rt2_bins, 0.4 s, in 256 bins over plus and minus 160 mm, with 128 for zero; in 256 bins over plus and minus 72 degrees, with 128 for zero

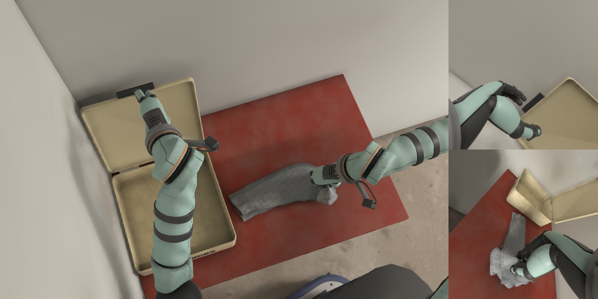R 406 -98 914, -3 -20 -98, 61 77 -18, 2, tips 14 25 105, 18 39 105, 3 40 105. L 672 193 1163, 42 -2 -91, -91 6 -42, 51, tips 13 -7 104, 18 -71 105, 4 -71 106. Base. Camera 246 300 2106, 28 -19 -94, -53 -85 1

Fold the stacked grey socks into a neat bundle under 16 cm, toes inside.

0 155 185 124 115 131 149 255 128 128 128 128 128 128 128 128 128 128 128 128 128 128 128 91 128 128 128 128 128 128 128 128 128 128 128 128
